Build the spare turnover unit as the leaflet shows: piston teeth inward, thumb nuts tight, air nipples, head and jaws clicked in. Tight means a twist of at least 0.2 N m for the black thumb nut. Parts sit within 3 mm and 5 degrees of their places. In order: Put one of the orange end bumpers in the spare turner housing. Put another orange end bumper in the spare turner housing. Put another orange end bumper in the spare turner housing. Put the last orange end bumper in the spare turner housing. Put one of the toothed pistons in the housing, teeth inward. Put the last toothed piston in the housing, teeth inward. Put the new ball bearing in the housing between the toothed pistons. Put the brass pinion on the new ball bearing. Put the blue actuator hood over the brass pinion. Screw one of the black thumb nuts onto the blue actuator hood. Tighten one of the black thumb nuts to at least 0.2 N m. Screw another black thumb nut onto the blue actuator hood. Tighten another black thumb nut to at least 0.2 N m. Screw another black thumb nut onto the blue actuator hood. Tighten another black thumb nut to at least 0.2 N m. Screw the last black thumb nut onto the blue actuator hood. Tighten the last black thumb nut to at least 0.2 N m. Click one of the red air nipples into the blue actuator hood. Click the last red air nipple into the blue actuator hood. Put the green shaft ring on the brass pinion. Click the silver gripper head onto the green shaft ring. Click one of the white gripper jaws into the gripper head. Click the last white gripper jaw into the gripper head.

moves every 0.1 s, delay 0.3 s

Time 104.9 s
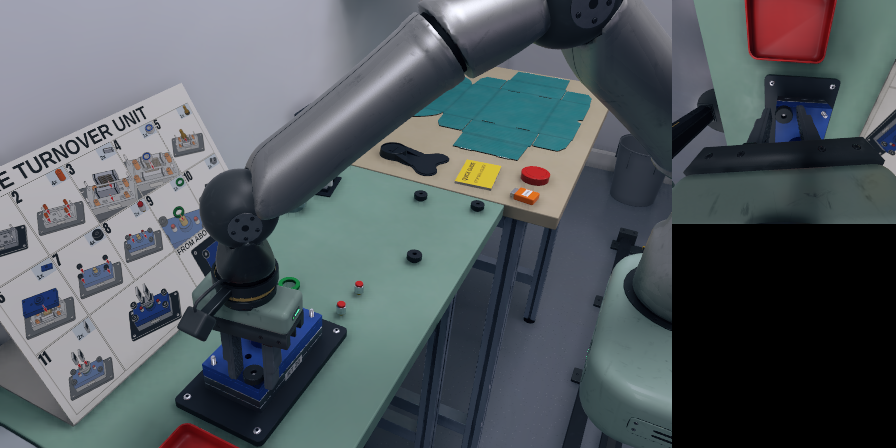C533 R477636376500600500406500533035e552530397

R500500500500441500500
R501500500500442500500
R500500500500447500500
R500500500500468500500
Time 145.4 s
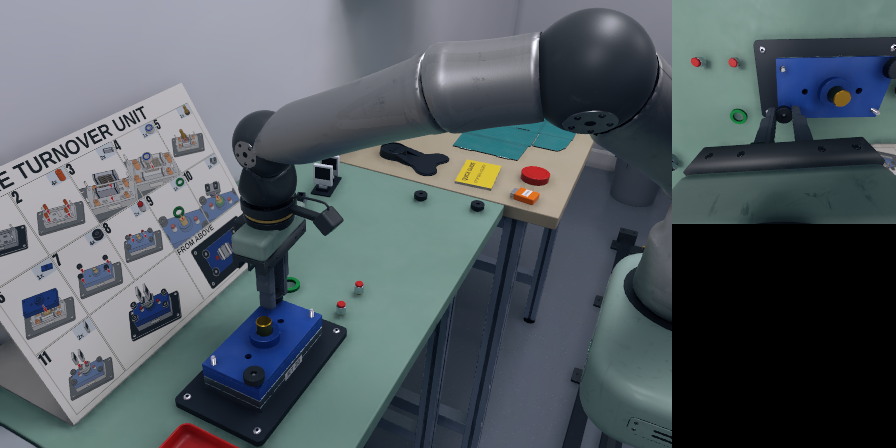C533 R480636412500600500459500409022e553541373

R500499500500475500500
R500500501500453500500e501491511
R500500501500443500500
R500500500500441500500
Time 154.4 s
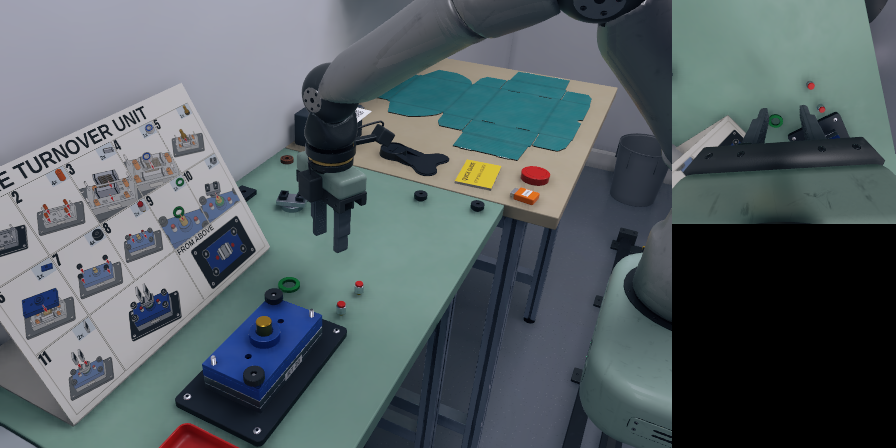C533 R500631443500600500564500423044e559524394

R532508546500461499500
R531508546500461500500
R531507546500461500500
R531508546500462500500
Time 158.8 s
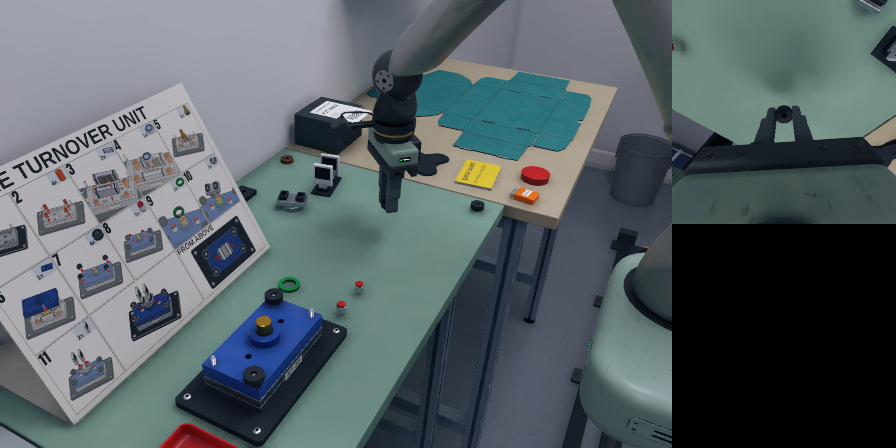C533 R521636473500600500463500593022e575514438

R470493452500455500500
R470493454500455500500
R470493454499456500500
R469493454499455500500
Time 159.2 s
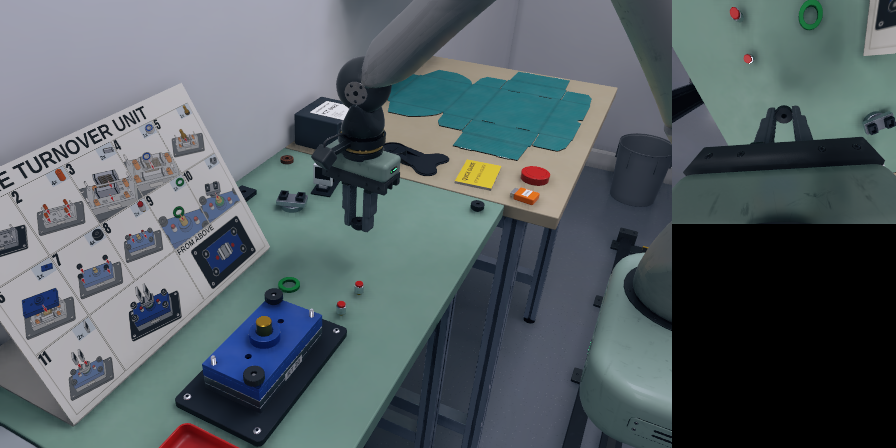C533 R510633455500600500417500556022e573514432

R469494454500455501500
R470493454500456501500
R470493453500455500500
R469493453500455500500
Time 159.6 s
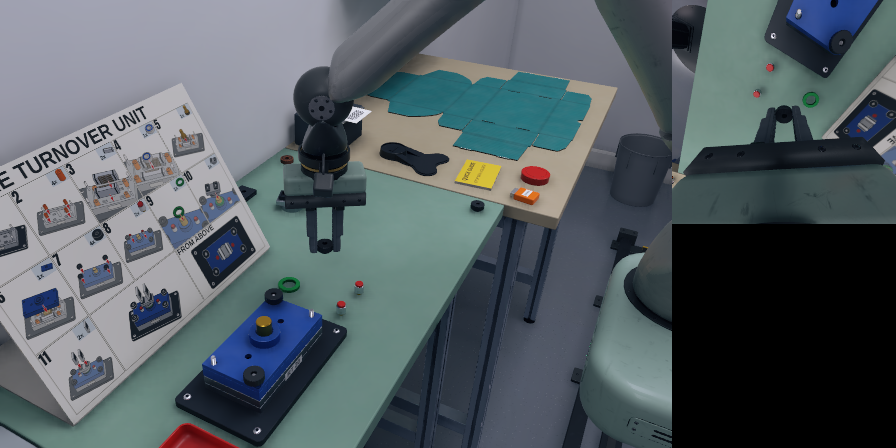C533 R495630432501600500402501481022e568517430

R470493453500456500500
R470493454499455501500
R470494454499455501500
R470497454500456500500e475525484
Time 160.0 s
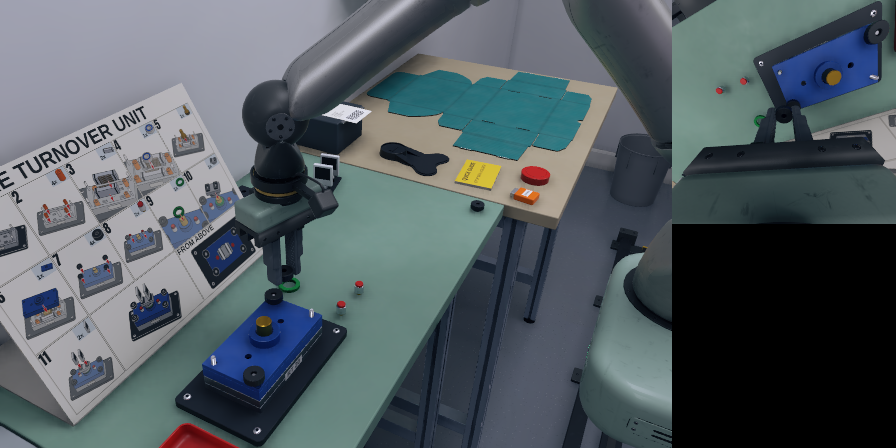C533 R482627411501600501436501423022e560522427

R473504458500460500500
R477512465500466500500
R486516479500479501500
R494515491500491501500
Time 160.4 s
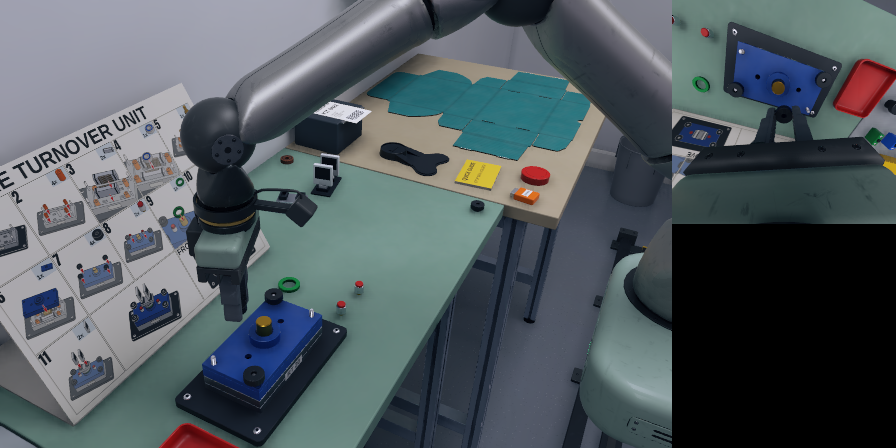C533 R469625390501600500498500400022e549532422

R499508498
hold
hold
hold
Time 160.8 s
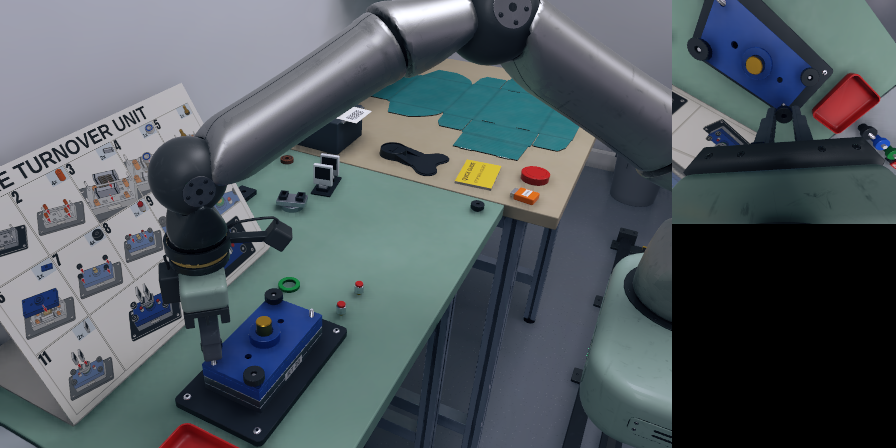C533 R464631382500600501526501403022e542542418

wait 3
R500505500
R501509501
R501510501
R500508501
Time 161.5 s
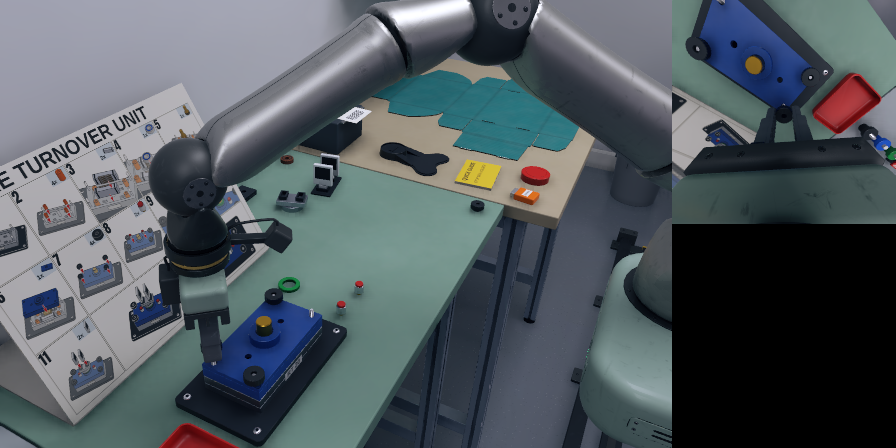C533 R464631382500600500525500403022e542542418

R500505500
hold
hold
R500501500500523500500
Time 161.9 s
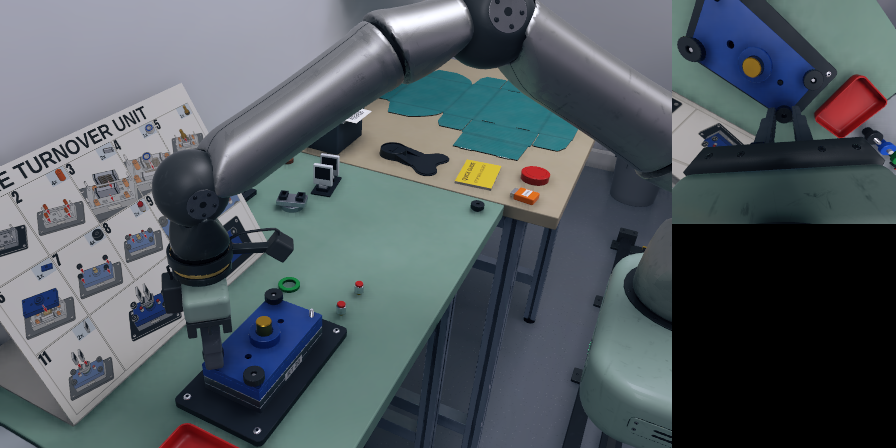C533 R464635383500600500525500403022e541543418

R501501500500546500500
R501501500500555500500
R501501500500555500500
R501501500500555500500
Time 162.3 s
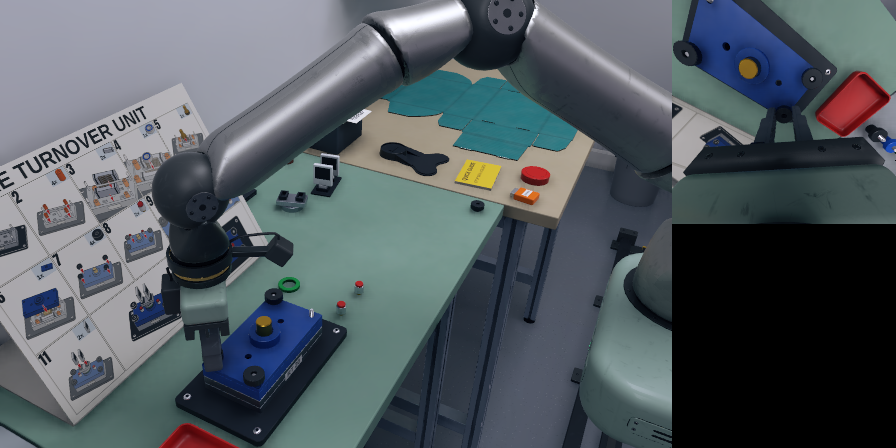C533 R464635383500600500512500401022e541543417

R501501500500555500500
R501501500500555500500
R501501500500555500500
R501501500500555500500
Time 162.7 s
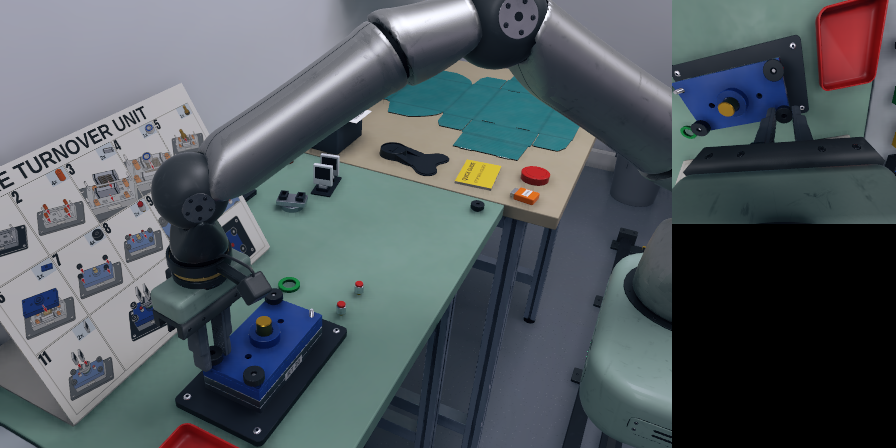C533 R464635383500600500435500424022e542541411

R501501500500555500500
R501501500500555500500
R501501500500555500500
R501501500500555499500
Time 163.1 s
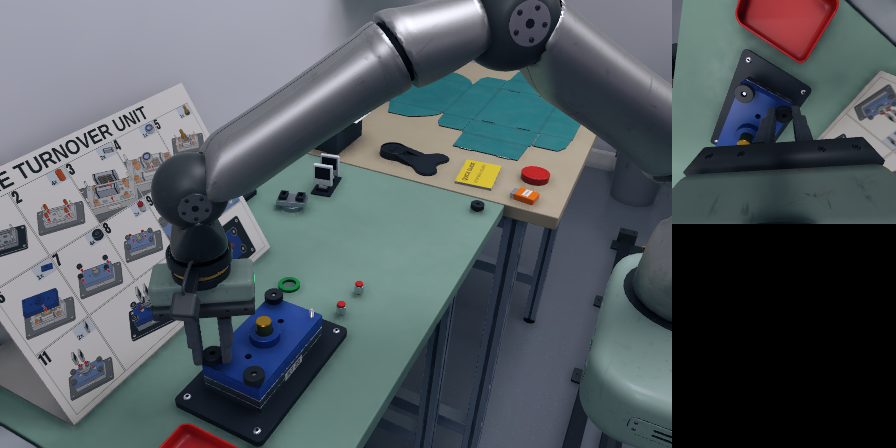C533 R464635383500600500400500498022e543539406

R501501500500555499500e503501482
R501501500500555500500
R501501500500555500500
R501501500500555499500
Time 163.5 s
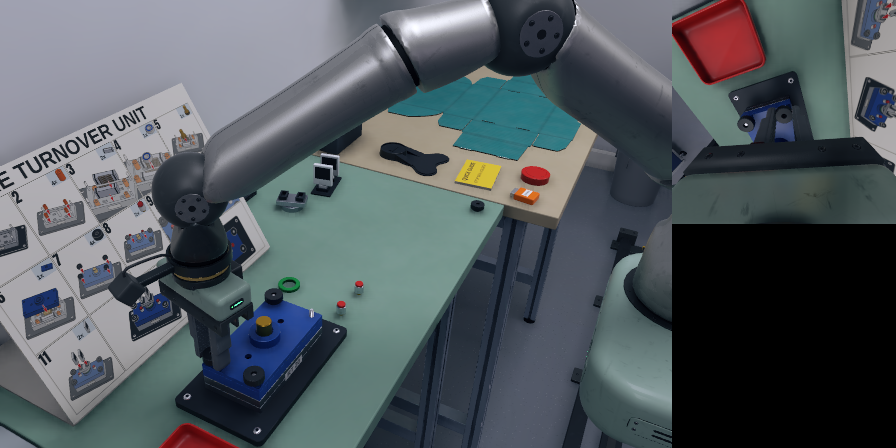C533 R464635383500600500432500573022e545539400

R501501500500555499500
R501501500500555500500
R501501500500555500500
R501501500500555500500
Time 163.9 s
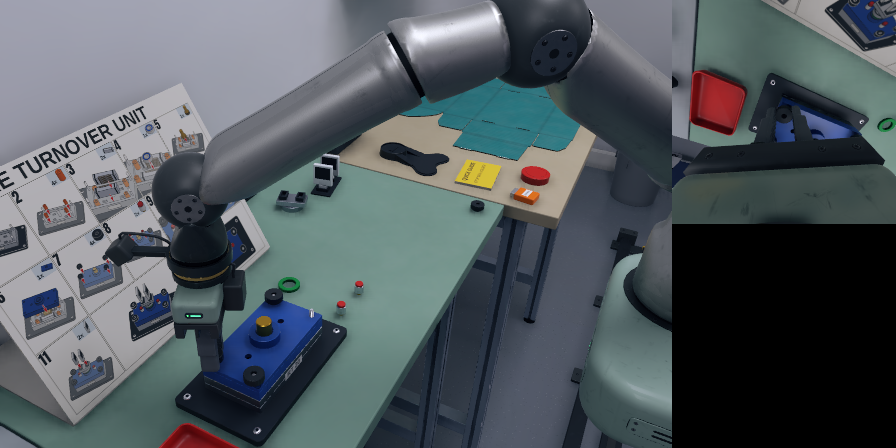C533 R464635383500600500498500600022e546539392

R501501500500555500500
R501501500500555500500
R501501500500555500500
R501501500500555500500e502507482
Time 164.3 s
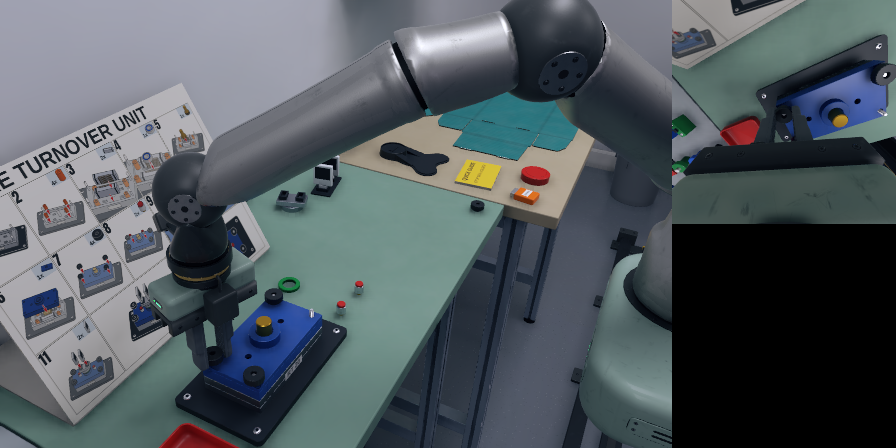C533 R464635383500600500580500560022e547540386

R501502500500555500500
R501502500500555500500
R501502500500555500500
R501502500500555500500
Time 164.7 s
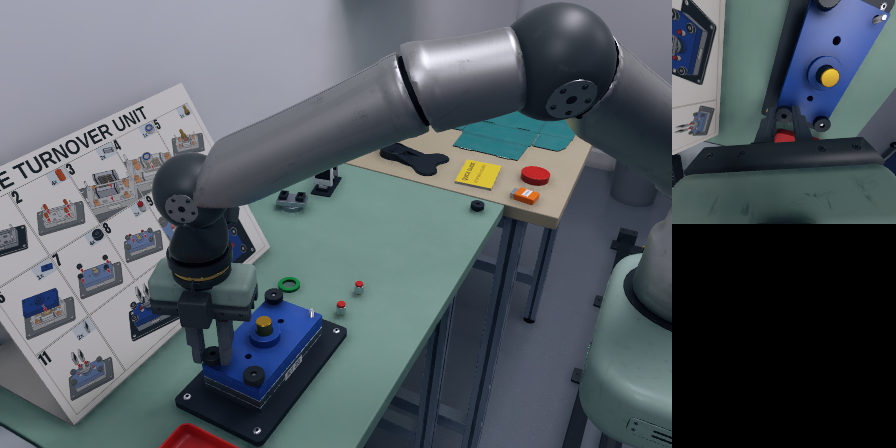C533 R464635383500600500598500481022e548542380

R501502500500552499500
R500501500500541499500
R500501500500529500500
R500501500500522500500
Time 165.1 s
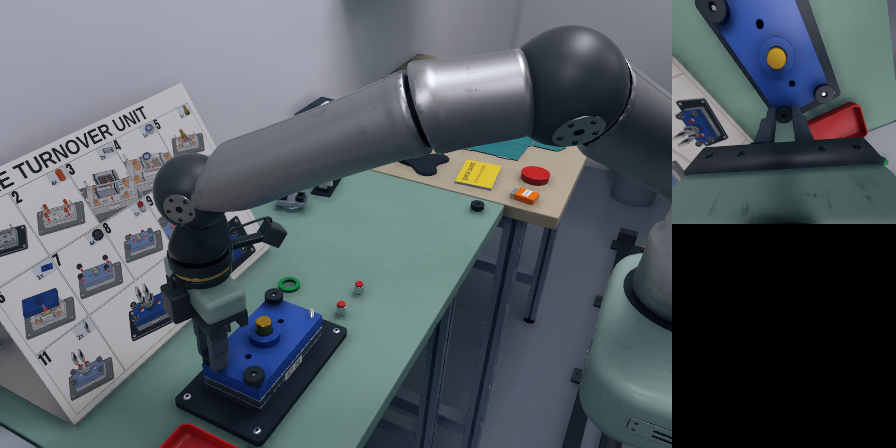C533 R464635383499600500551500414022e549545374

R501502500500521500500e500506492
R501502501500521500500e501518479
R501502500500513500500e501518480
hold
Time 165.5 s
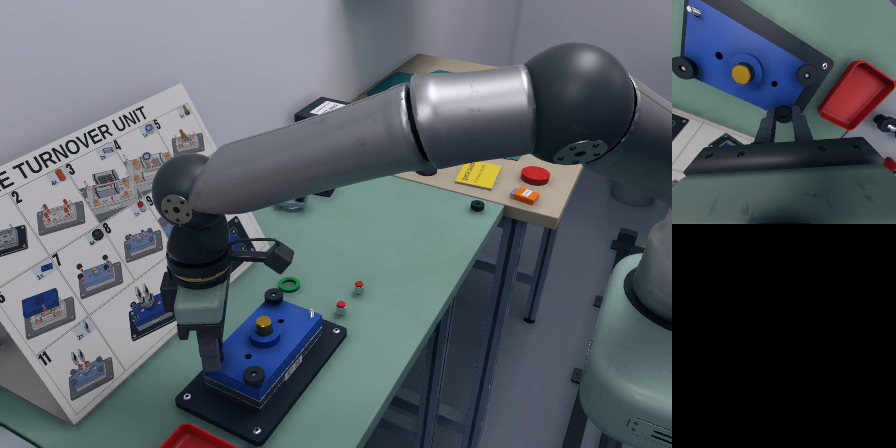C533 R464635383500600500504500400022e549548371

hold
R500501500500500500514
R500501500500500500513
R500501500
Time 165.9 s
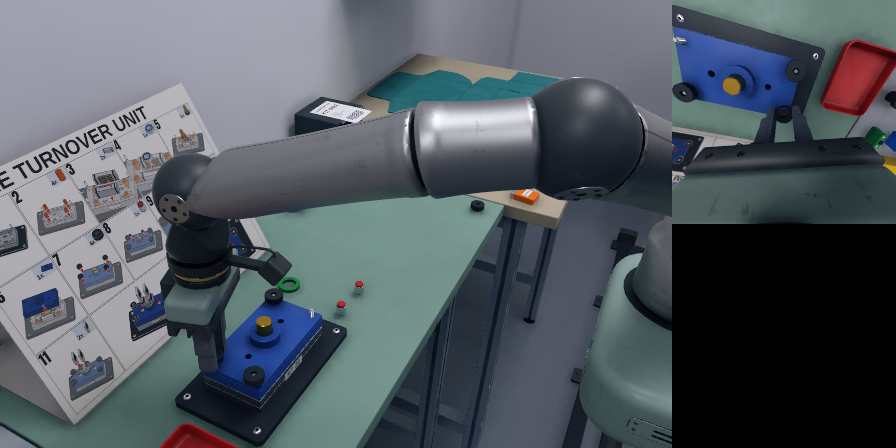C533 R464635383500600500484500401022e550553365

hold
R500500500500496500500
R500500500500477500500
R500500500500455500500
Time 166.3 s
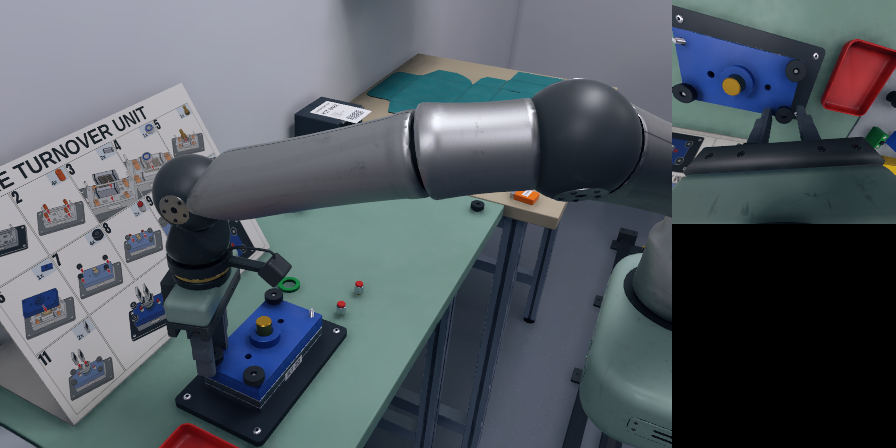C533 R464636383500600500483500401035e550553365

R500500500500445500500e499492509
R500500500500443500500
R500500500500442500500
R500500501500442500500
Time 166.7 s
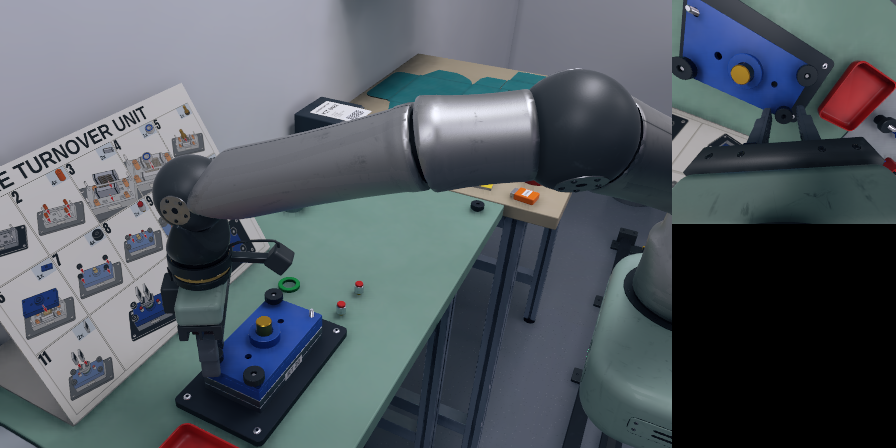C533 R464636383500600500519500402035e550551367

R500500500500442500500
R500500500500442500500e499493511
R500499500500442500500
R500500500500443500500
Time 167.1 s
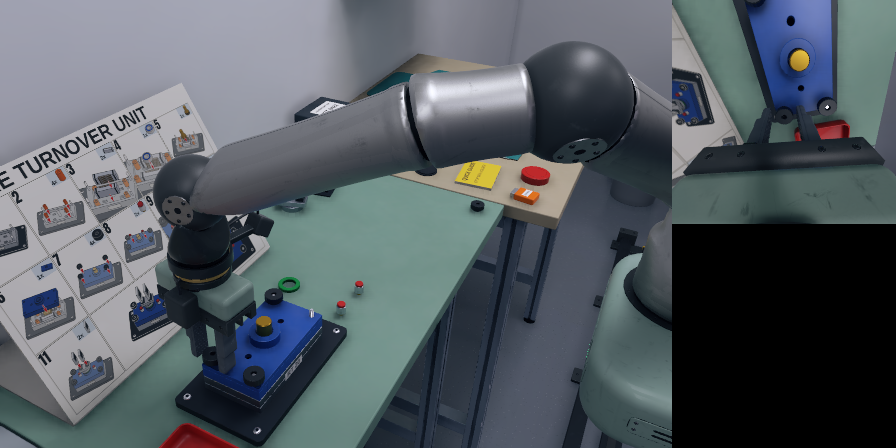C533 R464636383500600500587500451035e549547372

R500500500500442500500
R501500500500442500500
R500500500500442500500
R500500500500443499500
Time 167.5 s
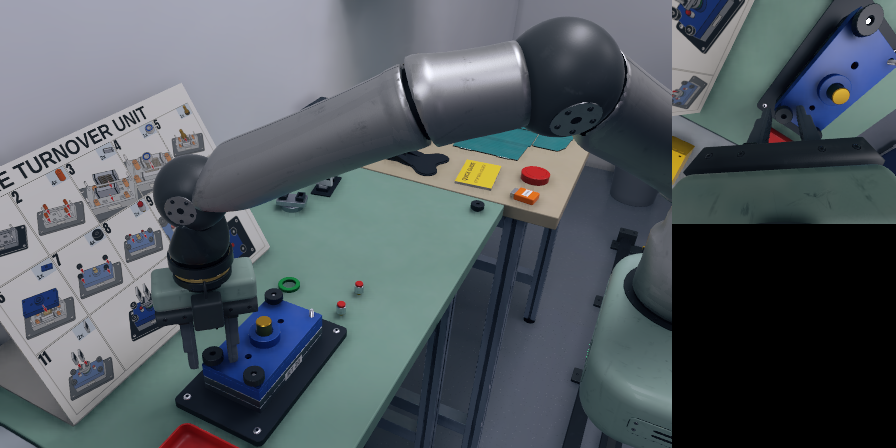C533 R464636383499600500593501537035e548543378

R500500500500442499500e497498513
R500500500500442500500
R500500500500442500500
R500500500500443500500
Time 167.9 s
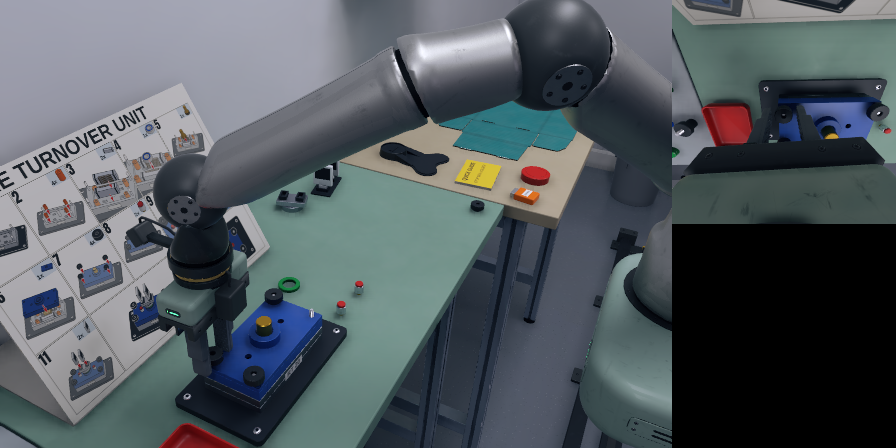C533 R464636383500600500531500595035e547541385

R500500500500443500500
R500500500500442500500
R500500500500442500500
R500500500500442500500e498499513
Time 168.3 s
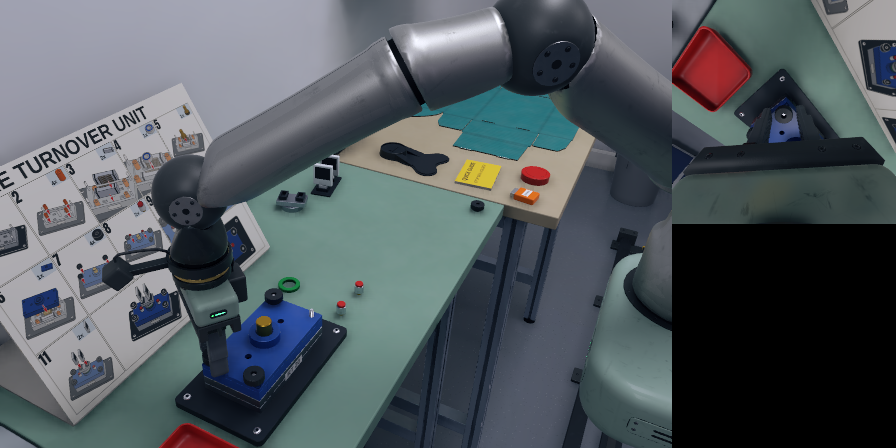C533 R464636383500600500446500584035e546539391

R500500500500442500500
R500500500500443500500
R500500500500442500500
R500500500500442500500
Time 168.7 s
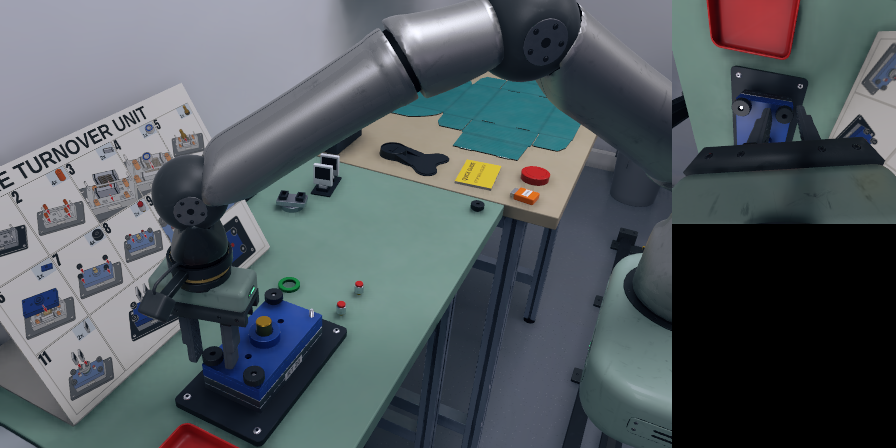C533 R464636383500600500401500511035e545539398

R500500500500443499500e497503513
R500500500500443499500
R500500500499442500500
R500500501499444500500
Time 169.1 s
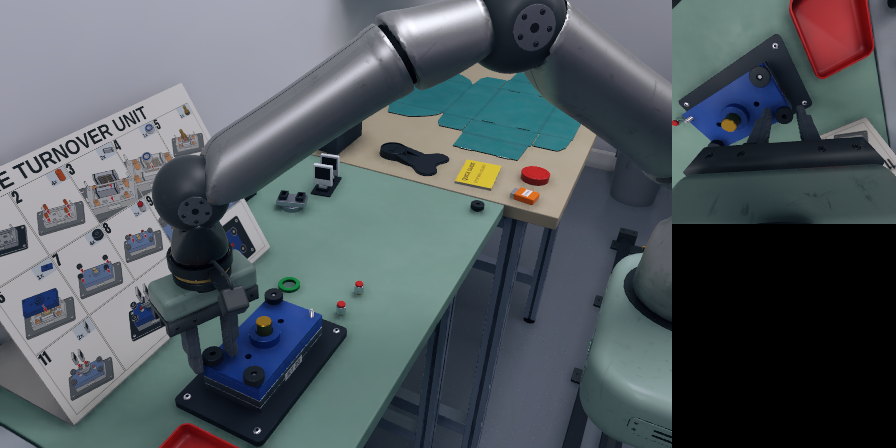C533 R464636383500600501421500439035e544539405

R500500500500458500500
R500501499500474500500e497505513
R501501499500482500500e495510522
R500501500500484500500e493517533
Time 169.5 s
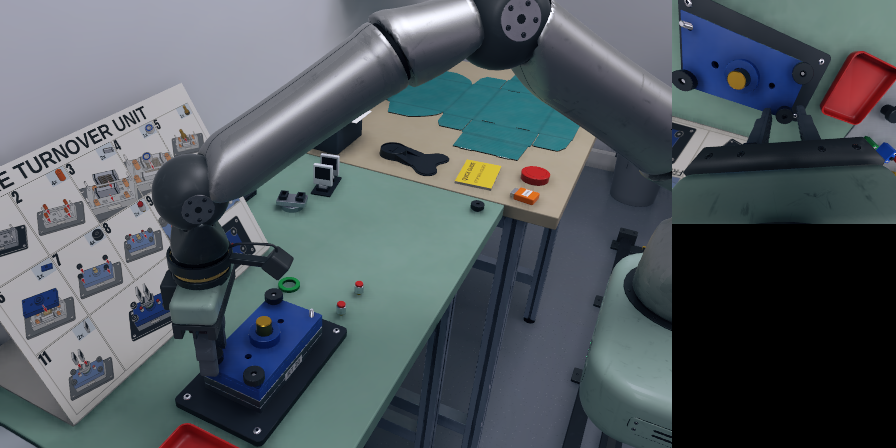C533 R464636383500600500506500400035e542541411

R500501500500484500500e490525539
R500500500499484500500e488535542
R500500500499484500500e488546542
R499499501500490500500e492536527
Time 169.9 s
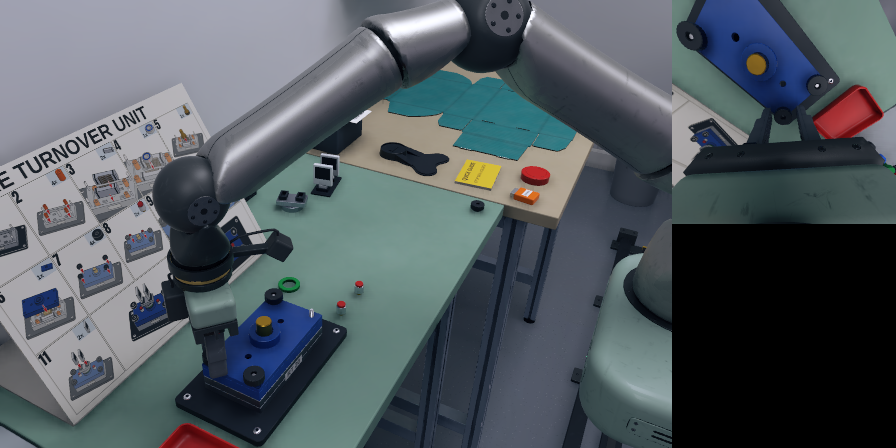C533 R465636382500600501540501408035e540545421

R499499501500497500465
hold
hold
hold
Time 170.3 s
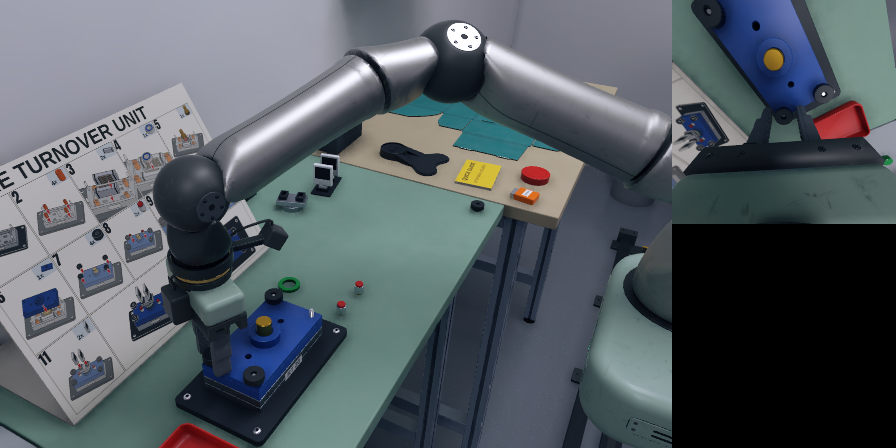C533 R464636383500600500558500418035e535561437

hold
hold
R500500500500523500500
R500501500500547500500
R500501500500555500500e501492494
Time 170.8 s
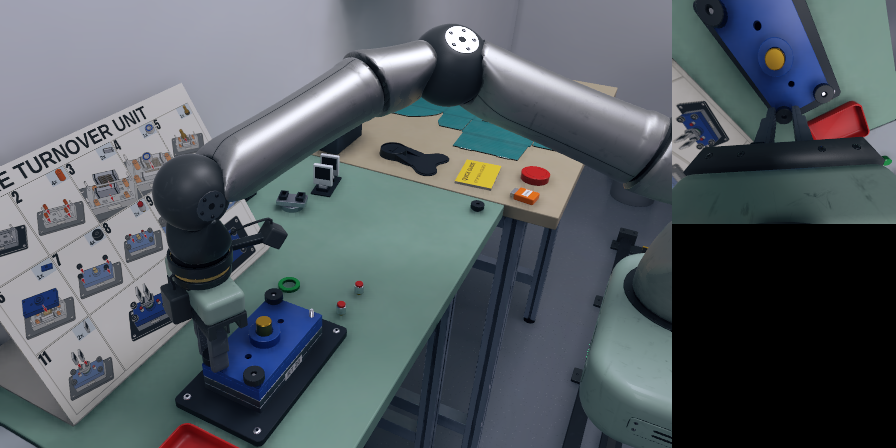C533 R464636383500600500558500419022e535562437

R500501500500555500500
R500501500500555500500
R500501500500555500500
R500501500500554500500e502492493
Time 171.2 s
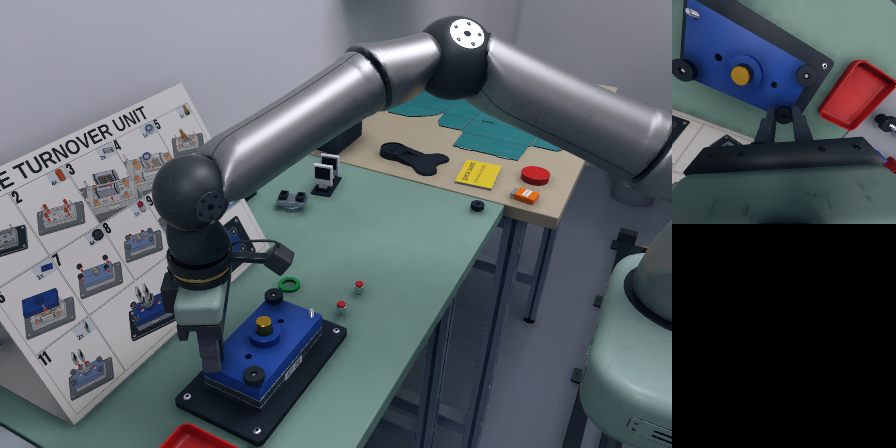C533 R464636383500600500506500400022e536559435

R500501500500555500500
R500501501500555500500
R500501501500555500500
R500501501501555500500e502492491
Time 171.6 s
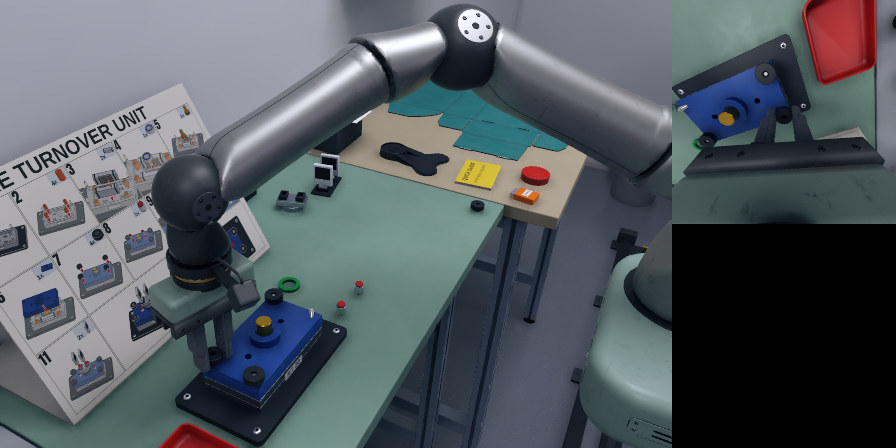C533 R464636382500600500423500436022e537554431

R501501501501555500500
R501501501500555500500
R501501501500555499500
R501501501500555499500
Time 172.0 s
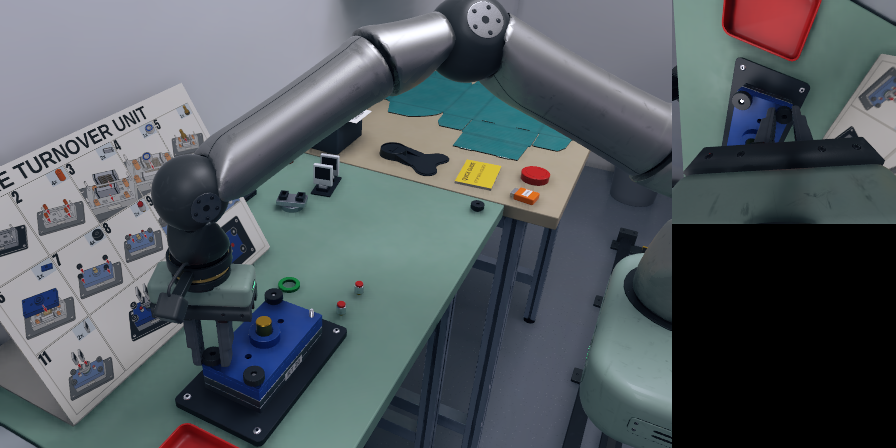C533 R464636382500600500401500514022e538550427

R501501501500555499500e503493489
R501501500500555499500
R502501500500555499500
R502501500500555499500
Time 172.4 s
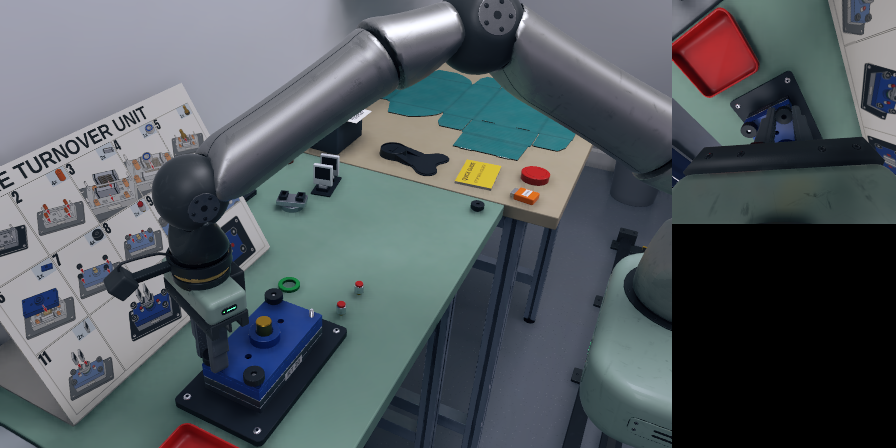C533 R464636382500600499445500583022e540546422

R502501500500554499500e502495489
R502501500500554499500
R501501500500555499500
R501501500500555500500
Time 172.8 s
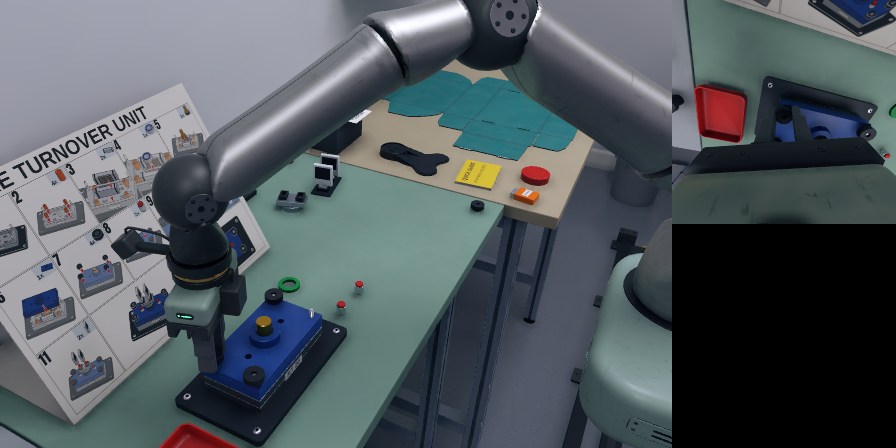C533 R464636383499600500525500597022e541543416

R501501499500555500500
R501501499500555499500
R501501499500555500500e502498488
R501501499500554500500
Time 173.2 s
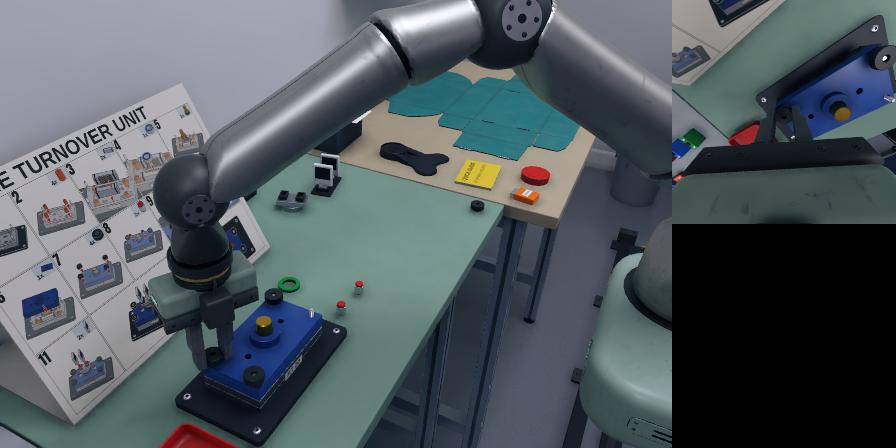C533 R464636383499600500588501547022e542540410

R501501499500555500500
R500501499500555500500
R500501499500554500500
R500501500500549500500
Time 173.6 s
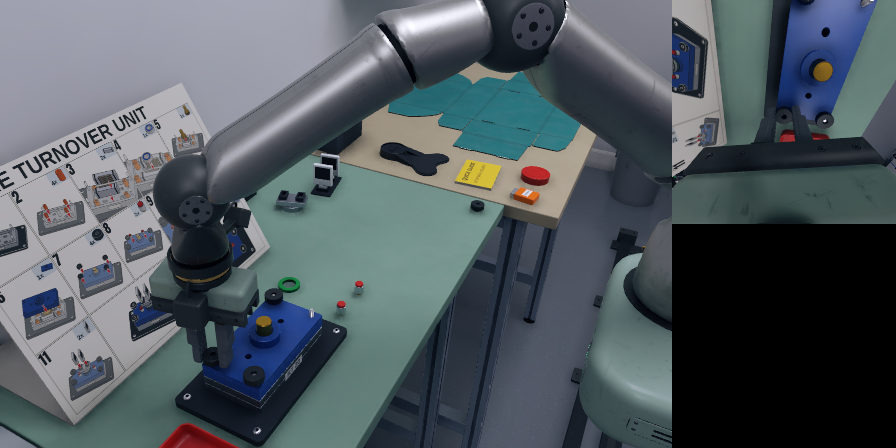C533 R464636383499600500594500466022e544539405

R500501500500543500500e503502478
R501502500500537499500e505505466
R501502500500528499500e505509458
R501502500501521499500e505514456
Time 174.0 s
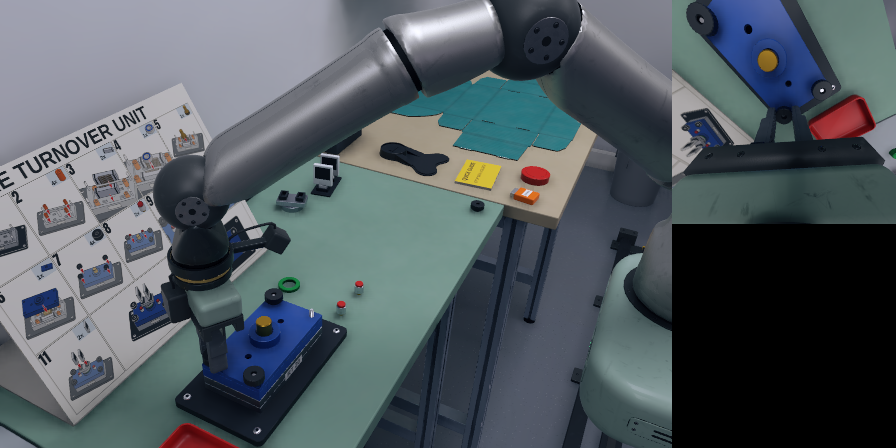C533 R464636383500600500543500410022e545539398

R501502501501518500500e505520455
R501503501501518500500e505527453
R501503502501518499500e503538452
R500502501501515500500e503543456
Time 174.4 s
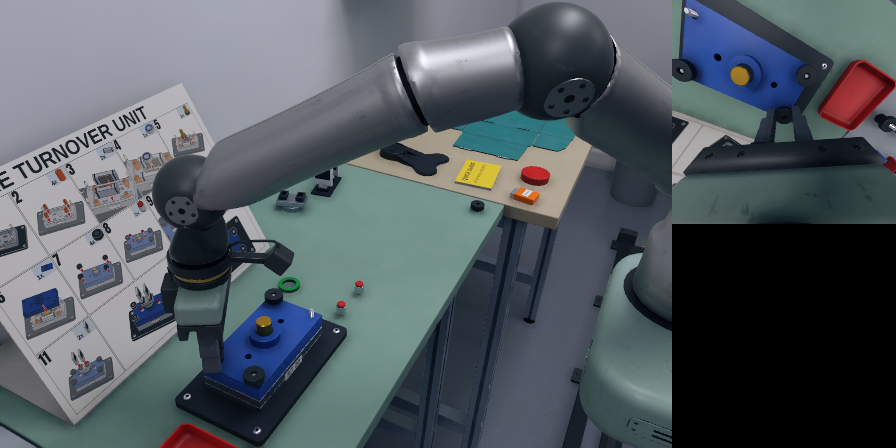C533 R464636383500600500503500400022e548542381

R500501500501508500500
Re501511491
hold
R500501501501499500500
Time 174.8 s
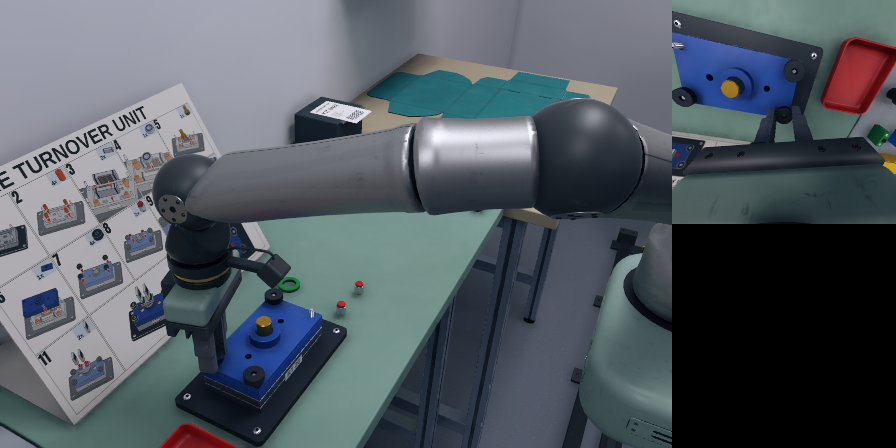C533 R464636383500600499479499402022e550556362

hold
R500501500501500500514
R500501500501500500513
hold
